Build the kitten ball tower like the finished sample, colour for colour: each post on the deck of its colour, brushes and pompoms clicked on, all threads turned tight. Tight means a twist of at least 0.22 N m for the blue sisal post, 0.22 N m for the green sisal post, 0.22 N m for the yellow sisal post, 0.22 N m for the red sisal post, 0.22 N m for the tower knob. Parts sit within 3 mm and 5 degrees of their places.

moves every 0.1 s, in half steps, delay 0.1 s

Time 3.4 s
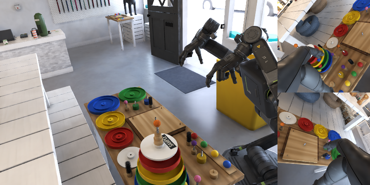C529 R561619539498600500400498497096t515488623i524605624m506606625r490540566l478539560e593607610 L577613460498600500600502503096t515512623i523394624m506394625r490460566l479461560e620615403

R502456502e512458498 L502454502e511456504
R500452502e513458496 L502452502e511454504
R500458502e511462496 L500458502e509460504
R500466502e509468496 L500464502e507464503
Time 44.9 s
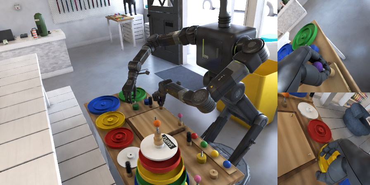C529 R468680552500600499453500412039t515520624i524574626m506574625r490540566l478539560e515613640 L516699562500600501540501409000t516460623i523448624m505450624r490457555l478458551e563643471

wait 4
L502498500
hold
hold
hold
Lt500492497i499503499m500503498r500500501l500500501
L502500500t499501499i500496500m501495500r500501502l501501503
Lt499513501i501485501m501483501r500502506
L502500500500498500500t499520501i502481501m500481501l500501505
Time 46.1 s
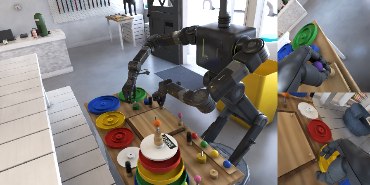C529 R468680552500600499453500412039t515520624i524574626m506574625r490540566l478539560e515613640 L516699562500600501540501409005t516463623i524443624m506443624r490458558l478459553e563643471

R502498498500502500500 Lt499518501i501481501m500482501l500501504
Li499489500m500487500r500500502
Lt500503500i499497500m500495500r500500502l501500502
R504496501 L502496498r500500502
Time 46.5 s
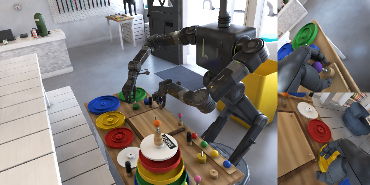C529 R468681552500600499452500412039t515520624i524574626m506574625r490540566l478539560e515613640 L516700562500600501541501409040t515480624i524425625m506425625r490459562l478460557e563644471

R513490506 L502482498m500502500r500500502l500500502
R523486516 L502460498500498500500r500500502
R547490536 L502426500500496500500
R571500554 L505402493500492500500r500501501l501501501
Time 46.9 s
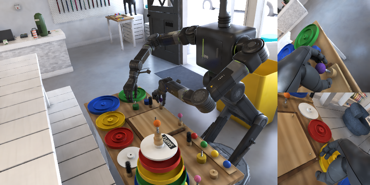C529 R473679556500600499452499412039t515520624i524574626m506574625r490540566l478539560e518611645 L516692561500600501542501409039t515480624i524426625m506426625r490459565l478460559e561641470

R587510565 L515408459500488500500
R592516569 L530434417500484500500r500501501
R587520565500498500500 L538468387500480500500
R580524559 L541486377500480498500e558494396
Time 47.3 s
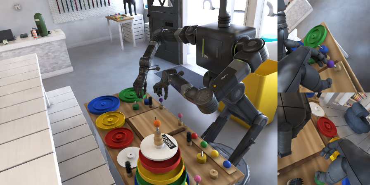C529 R490682570500600499452499412039t515520624i524574626m506574625r490540566l478539560e531604657 L521678548499600501552501415039t515480624i524426625m506426625r490460566l479461560e565637455

R557526543 L540500375500480498500e569492398
R533524524 L541506377500480498500
R514516510 L541510377500480498500
L541510377500480498500
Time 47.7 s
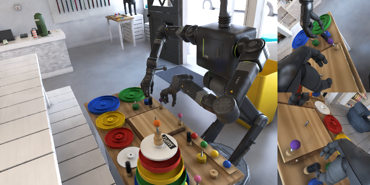C529 R498686576500600499453499412039t515520624i524574626m506574625r490540566l478539560e536601661 L528678526500600501562501422039t515480624i524426625m506426625r490460566l479461560e577636439

L542510374500480500500
L542512376500480500500
L542514376498480500500
L541516379498480498500
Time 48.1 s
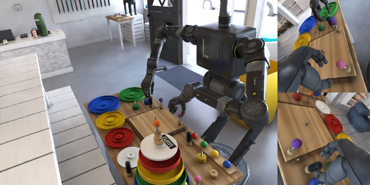C529 R499687576500600499453499412039t515520624i524574626m506574625r490540566l478539560e536601661 L537681501500600501573501432039t515480624i524426625m506426625r490460566l479461560e599633423

L539518381500482498500e602450457
L535520390500482500500e594450467
L526520418500486500500
L517522450500492500500
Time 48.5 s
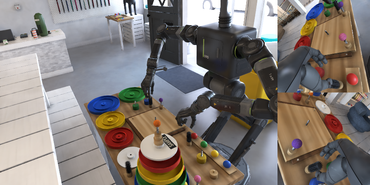C529 R499687576500600499453499412039t515520624i524574626m506574625r490540566l478539560e536601661 L545685476500600500582501443039t515480624i524426625m506426625r490460566l479461560e624622413

L506514479500496500500
hold
L498498498
hold
hold
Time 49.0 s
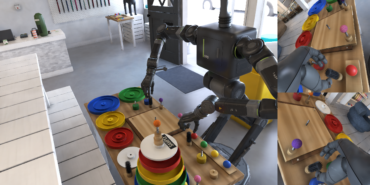C529 R499687576500600499453499412039t515520624i524574626m506574625r490540566l478539560e536601661 L546687473500600500583501444039t515480624i524426625m506426625r490460566l479461560e626621413

hold
hold
R498500498 L498502500
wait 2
R498498500
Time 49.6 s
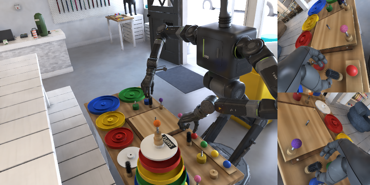C529 R498687576500600499453499412039t515520624i524574626m506574625r490540566l478539560e536601661 L545687474500600500583501444039t515480624i524426625m506426625r490460566l479461560e625622413

hold
hold
R500510500
R500524502
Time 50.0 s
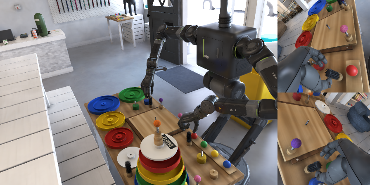C529 R498688576500600499453499412039t515520624i524574626m506574625r490540566l478539560e536602661 L545687474500600500583501444039t515480624i524426625m506426625r490460566l479461560e625622413

R500544502
R500560500
R500572498
R500570498
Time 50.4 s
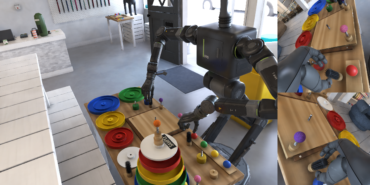C529 R498699577500600499453499412039t515520624i524574626m506574625r490540566l478539560e533607658 L545687474500600500583501444039t515480624i524426625m506426625r490460566l479461560e625622413

R500554500
R500534500
R500514500
hold
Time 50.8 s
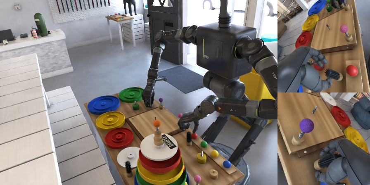C529 R498708577500600499453499412039t515520624i524574626m506574625r490540566l478539560e532612656 L545687474500600500583501444039t515480624i524426625m506426625r490460566l479461560e625622413

hold
R500498498
hold
Rt500505500i500493499m500495500
R500498500500502500500
R500498500500504500500i500494500m500495500
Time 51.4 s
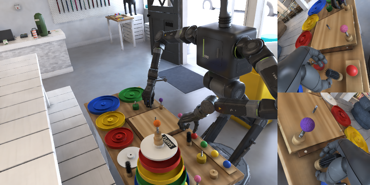C529 R498708577500600499452499412031t515523624i524568625m506570625r490540566l478539560e532612656 L545687473500600500583501444039t515480624i524426625m506426625r490460566l479461560e625622413

R500498500500504500500t500504500i500496500m500495500
R500500498500504500500i500496500m500495500
R500498498500504500500t500503500i500495500m500495500
R500498498500504500500t500499500i499500500m500495500
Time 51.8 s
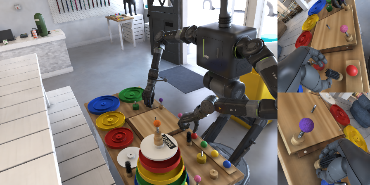C529 R498708577500600499450499414024t515526624i524564626m506564625r490540566l478539560e532613656 L545687474500600500583501444039t515480624i524426625m506426625r490460566l479461560e625622413

Rm500497500
Rt501510498i499495499m500497498r500500499l501500499
Rt502519495i499491498m500494497r500500497l501500497
Rt501513497i500494498m500496498
